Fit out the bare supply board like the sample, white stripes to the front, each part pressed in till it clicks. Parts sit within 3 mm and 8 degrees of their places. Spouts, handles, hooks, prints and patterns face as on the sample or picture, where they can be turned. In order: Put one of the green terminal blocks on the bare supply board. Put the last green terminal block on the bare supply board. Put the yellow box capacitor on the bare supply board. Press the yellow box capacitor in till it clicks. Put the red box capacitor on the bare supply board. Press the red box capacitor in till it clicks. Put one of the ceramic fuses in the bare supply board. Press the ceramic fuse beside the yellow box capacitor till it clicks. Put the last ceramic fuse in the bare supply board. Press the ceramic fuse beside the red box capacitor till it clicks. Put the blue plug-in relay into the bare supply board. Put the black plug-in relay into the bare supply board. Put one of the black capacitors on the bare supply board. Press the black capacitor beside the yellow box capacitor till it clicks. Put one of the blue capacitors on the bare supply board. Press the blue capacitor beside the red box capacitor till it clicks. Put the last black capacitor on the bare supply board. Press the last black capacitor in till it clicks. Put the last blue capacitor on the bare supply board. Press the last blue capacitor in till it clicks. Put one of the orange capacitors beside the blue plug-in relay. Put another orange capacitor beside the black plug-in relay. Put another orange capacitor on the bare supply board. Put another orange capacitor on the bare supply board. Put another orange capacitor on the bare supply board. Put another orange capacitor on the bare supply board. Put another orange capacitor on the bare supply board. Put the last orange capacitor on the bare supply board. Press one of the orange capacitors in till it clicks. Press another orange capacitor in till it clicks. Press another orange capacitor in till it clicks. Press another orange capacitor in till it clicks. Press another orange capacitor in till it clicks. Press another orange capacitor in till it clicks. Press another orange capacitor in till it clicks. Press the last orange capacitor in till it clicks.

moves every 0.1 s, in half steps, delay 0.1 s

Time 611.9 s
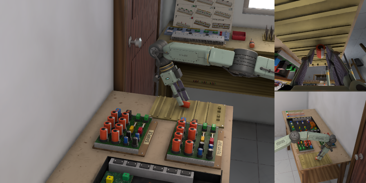C526 R553693627545587480540500592036e605636597

R501510498
R500504500
hold
hold
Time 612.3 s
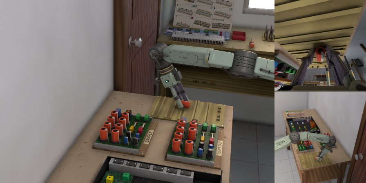C526 R553696627545587480540500592036e605637596

R500500500500500500464
hold
hold
hold
